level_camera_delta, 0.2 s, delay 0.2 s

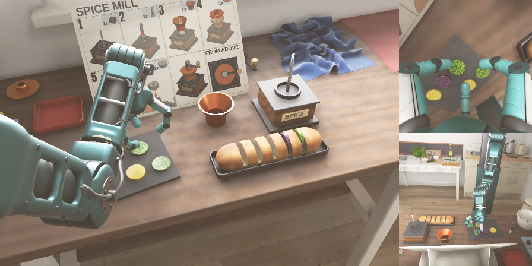R -147 623 639, 17 99 1, 56 -9 -82, 58, tips 0 -38 143, 32 18 143, -32 19 143. Base. Camera 681, -2 70 71, 100 3 0

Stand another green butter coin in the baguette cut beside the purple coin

R500504500500500500499t500500499i499500500m500500500 B500500500
